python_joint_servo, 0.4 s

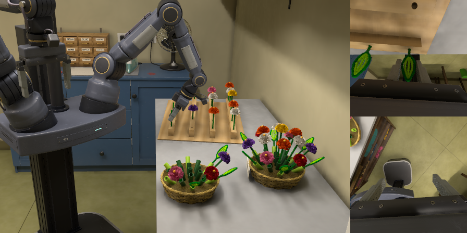R joints 0 6 16 95 -21 86 19, 390 -216 1204, 0 0 -100, 0 -100 0, 110. L joints 24 36 -38 109 4 55 -15, 205 428 889, -38 -34 -86, 67 -74 0, 33. Torso joints 582. Base. Camera 1312 -613 1512, -67 64 -38, 69 73 2
right.servo_j([-0.007, 0.098, 0.275, 1.651, -0.363, 1.502, 0.328])
right.gripper.move(0.110)
left.servo_j([0.416, 0.628, -0.665, 1.894, 0.069, 0.956, -0.269])
left.gripper.move(0.033)
torso.move(0.582)
base.move(0.000, 0.000, 0.000)

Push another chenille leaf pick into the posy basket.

right.servo_j([-0.007, 0.097, 0.275, 1.652, -0.363, 1.503, 0.328])
left.servo_j([0.374, 0.562, -0.690, 1.906, 0.038, 1.009, -0.247])
left.gripper.move(0.023)
base.move(0.000, 0.000, -0.001)
